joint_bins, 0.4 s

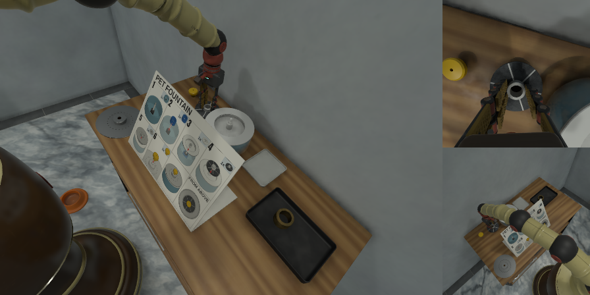R joints 10 67 16 45 0 52 -10, 809 -133 44, 0 0 -100, 0 -100 0, 35. Torso joints 327. Base. Camera 190 -510 687, 56 25 -79, 54 -83 12

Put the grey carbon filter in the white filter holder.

125 95 131 150 128 136 131 0 128 128 128 128
